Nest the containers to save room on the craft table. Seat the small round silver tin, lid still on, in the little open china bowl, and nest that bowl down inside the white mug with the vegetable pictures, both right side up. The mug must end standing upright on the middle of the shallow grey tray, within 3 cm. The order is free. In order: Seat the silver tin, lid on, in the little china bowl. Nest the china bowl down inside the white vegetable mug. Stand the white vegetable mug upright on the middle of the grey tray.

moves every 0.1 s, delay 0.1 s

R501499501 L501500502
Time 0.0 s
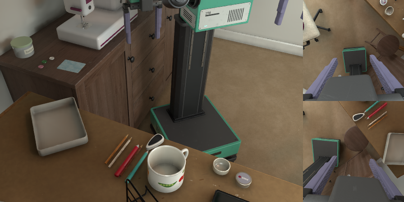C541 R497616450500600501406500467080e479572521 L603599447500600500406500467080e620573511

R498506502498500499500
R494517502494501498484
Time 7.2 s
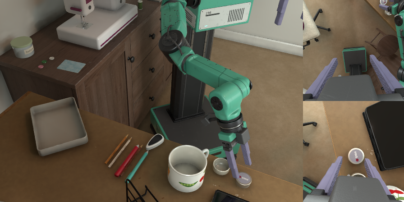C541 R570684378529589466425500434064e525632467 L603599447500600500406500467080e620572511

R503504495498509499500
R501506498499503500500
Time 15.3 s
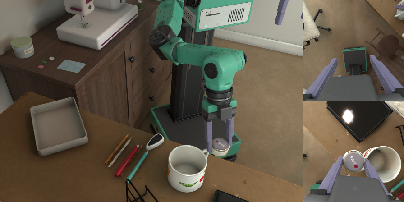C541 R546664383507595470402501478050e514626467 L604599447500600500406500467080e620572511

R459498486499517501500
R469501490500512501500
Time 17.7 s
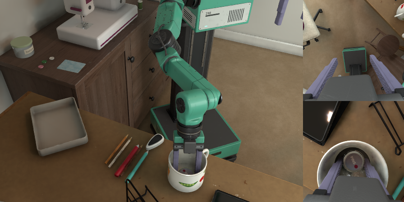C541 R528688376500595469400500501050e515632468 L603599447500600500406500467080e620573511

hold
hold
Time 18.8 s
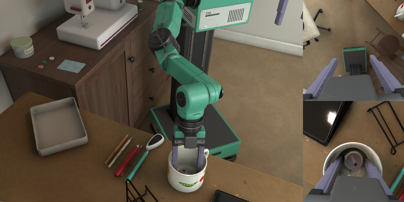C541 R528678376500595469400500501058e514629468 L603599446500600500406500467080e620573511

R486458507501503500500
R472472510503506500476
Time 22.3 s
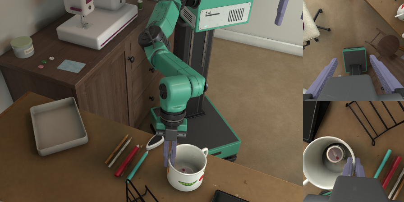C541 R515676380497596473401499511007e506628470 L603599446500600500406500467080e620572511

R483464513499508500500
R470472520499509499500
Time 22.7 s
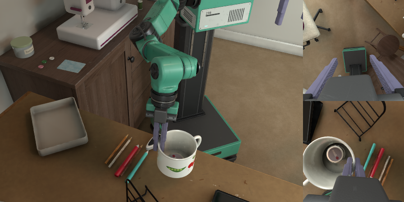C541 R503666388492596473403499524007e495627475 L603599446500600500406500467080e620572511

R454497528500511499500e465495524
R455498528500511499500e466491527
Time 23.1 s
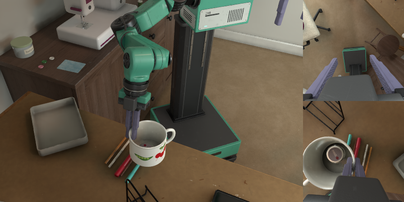C541 R483666399489596475408500539007e480624487 L603599446500600500406500467080e620573511

R455497528500510500500
R455497528500510500500
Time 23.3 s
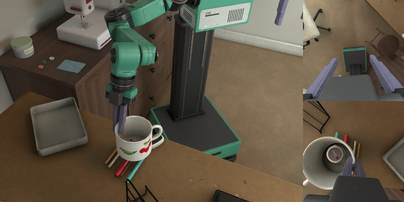C541 R473666405487596476411499546007e474619494 L603599446500600500406500467080e620573511

R455496528500511499500
R455496528500511499500
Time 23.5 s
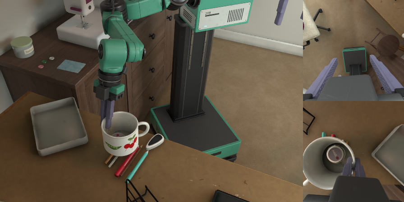C541 R463666411485596477415500553007e470612500 L603599446500600500406500467080e620573511

R455496529499511500500
R455496529499511500500
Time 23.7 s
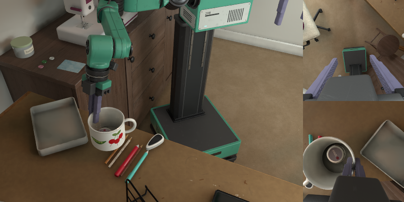C541 R453666417484596478420500560007e468604505 L603599446500600500406500467080e620573511

R455496528500510500500
R455497528500510500500
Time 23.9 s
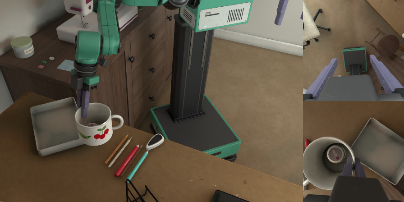C541 R443666422482596479425500566007e468600508 L603599447500600500406500467080e620573511

R455497528500511500500
R455497528500511500500
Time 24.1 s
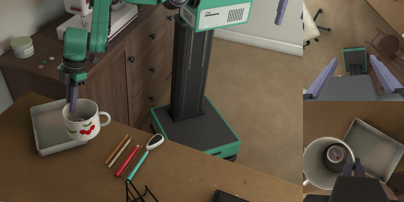C541 R433666428480596481430500572007e468597511 L603599446500600500406500467080e620573511

R457497527499510500500
R461496525499509501500
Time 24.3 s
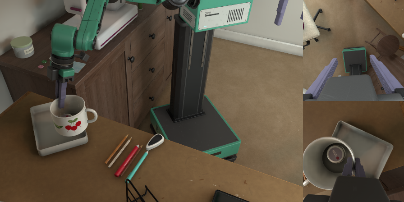C541 R423666434479596483436500577007e468597512 L603599446500600500406500467080e620573511

R467497522500508501500
R476500517500506500500
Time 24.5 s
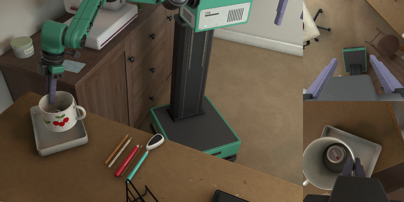C541 R416666439477596484441499581007e468597512 L603599447500600500406500467080e620573511

R485502511
R493501506499501500500
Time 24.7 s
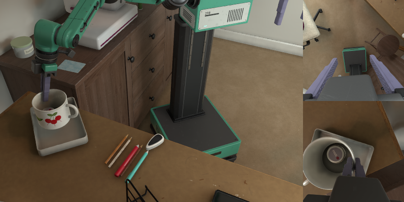C541 R412667441477596485443499582007e468598512 L603599446500600500406500467080e620573511

hold
hold
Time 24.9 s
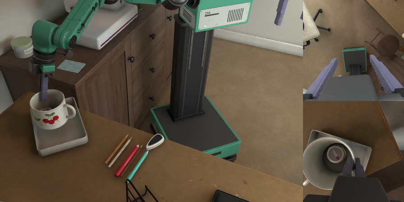C541 R411668441477596485443499582007e468598512 L603599446500600500406500467080e620573511

hold
hold
hold
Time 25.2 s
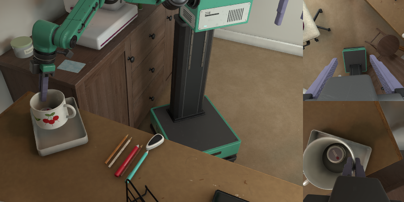C541 R411668441477596485443499582007e468598512 L603599446500600500406500467080e620573511

R502496501
R503496501
hold
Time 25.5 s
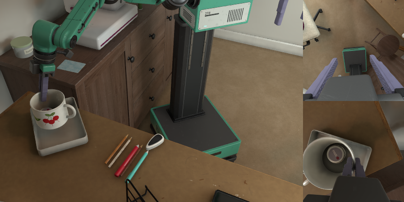C541 R411667441477596485443499582007e468598512 L603599446500600500406500467080e620573511

hold
R501497501
R501499501
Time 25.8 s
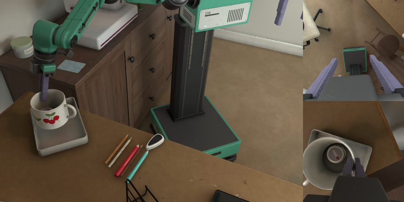C541 R412667441477596485443499582007e468598512 L603599446500600500406500467080e620573511

R501508501
R502518502
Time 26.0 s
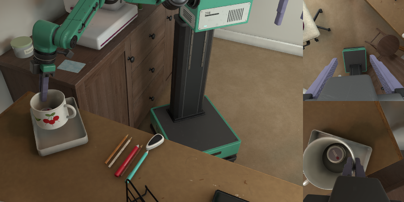C541 R411668441477596485443499582007e467598511 L603599446500600500406500467080e620573511

R502521502
R502518501499500499500
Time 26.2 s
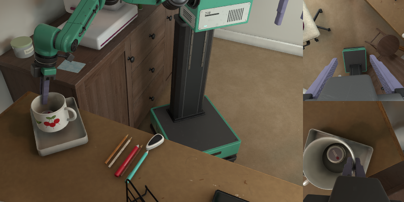C541 R412674441477596485443499582007e467600510 L603599446500600500406500467080e620573511

R501510501
R501504502
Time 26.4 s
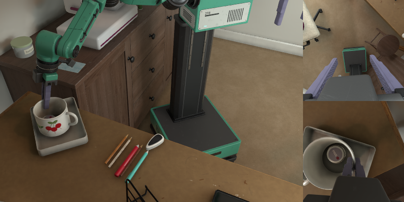C541 R411678441477596485443500582007e467601510 L603599446500600500406500467080e620573511

hold
hold
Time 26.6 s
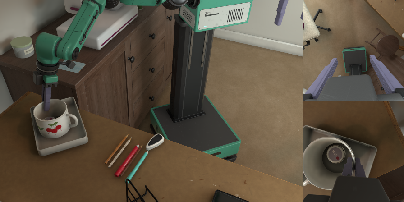C541 R411678441478596484443501582007e467601510 L603599447500600500406500467080e620573511

hold
R501500501500500501527
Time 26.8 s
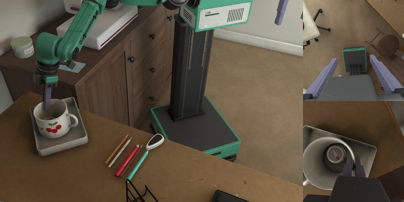C541 R411678441478596484443501582007e467601510 L603599447500600500406500467080e620573511

hold
hold
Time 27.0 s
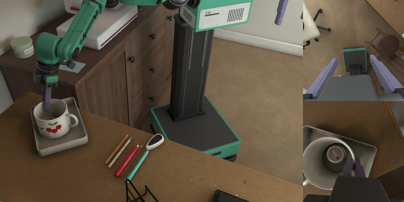C541 R412678441477596484444500583030e467601510 L603599447500600500406500467080e620573511

hold
R501498501
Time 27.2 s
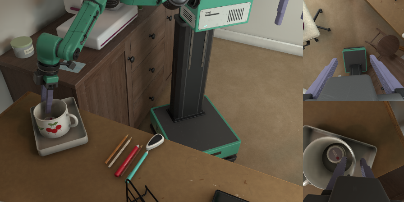C541 R412679441477596484444500583034e467601510 L603599446500600500406500467080e620573511

R501489502
R501479502
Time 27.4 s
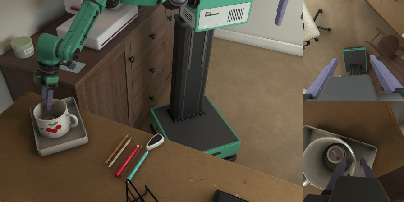C541 R412677441477596484444500583034e467600510 L603599446500600500406500467080e620573511

R501468502
R502461502
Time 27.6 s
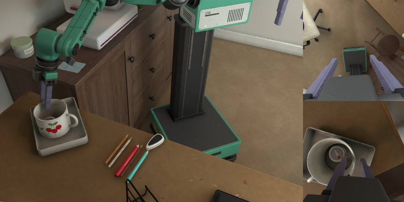C541 R412671441477596484444500583034e467598511 L603599447500600500406500467080e620573511

R504458504
R506459505
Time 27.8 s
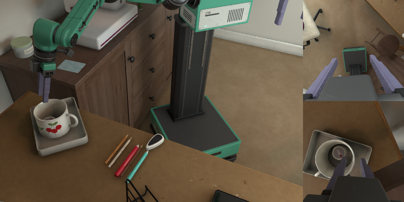C541 R412662442477596484444500583034e468596513 L603599447500600500406500467080e620573511

R507464506
R506473505
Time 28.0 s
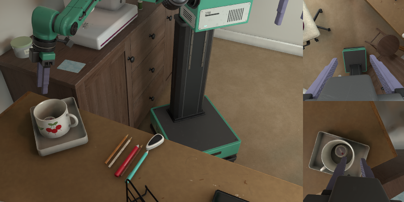C541 R414654443477596484444500583034e468593515 L603599447500600500406500467080e620573511

R504485504
hold
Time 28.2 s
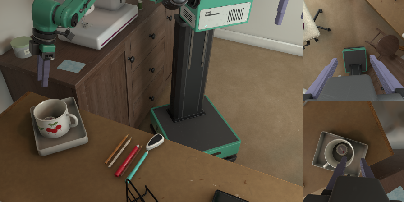C541 R415650443477596484444500583034e468592516 L604599447500600500406500467080e620573511

hold
hold
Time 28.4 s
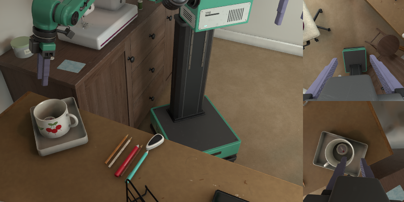C541 R414650443477596484444500583034e468592516 L603599447500600500406500467080e620573511

hold
hold
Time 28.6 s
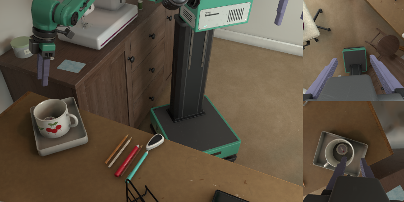C541 R414650443477596484444500583034e468592516 L603599447500600500406500467080e620573511

hold
hold
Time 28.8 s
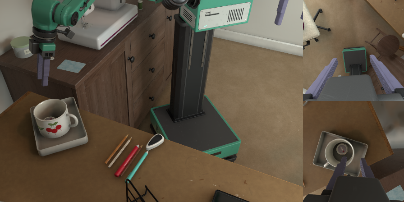C541 R415650443477596484444500583034e468592516 L603599447500600500406500467080e620573511

hold
hold
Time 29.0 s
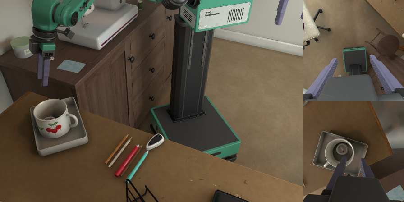C541 R414650443477596484444500583034e468592516 L603599447500600500406500467080e620573511

hold
hold
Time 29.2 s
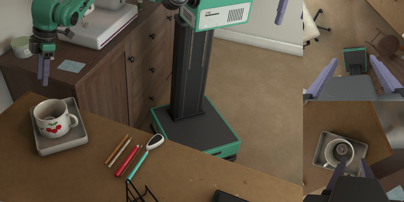C541 R414650443477596484444500583034e468592516 L603599447500600500406500467080e620573511

done
